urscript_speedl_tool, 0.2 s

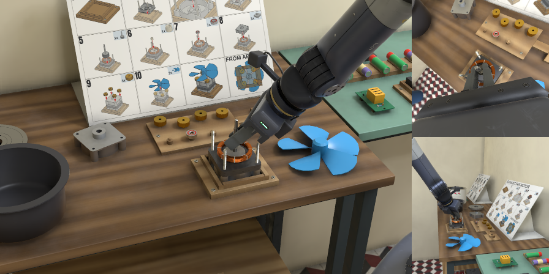R 61 692 1015, -59 77 24, 37 -1 93, 13. Base. Camera 772, 1 56 83, 100 -1 0

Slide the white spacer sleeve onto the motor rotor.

speedl(in_tool([-0.017, -0.004, 0.019, 0.00, 0.00, 0.00]), a=5)
rq_move(255)
set_base([0.000, 0.000, 0.00])
